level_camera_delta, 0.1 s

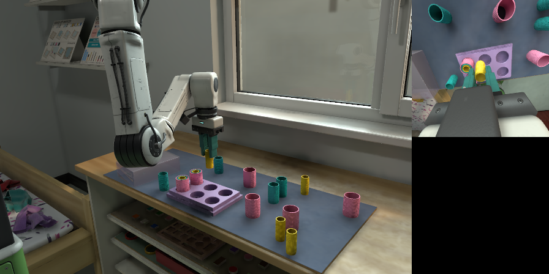R -10 400 1068, 1 100 0, 74 0 -67, 25. Base. Camera 549, -2 31 95, 100 5 0

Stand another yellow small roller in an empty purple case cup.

R498507478500500501496 B500500500
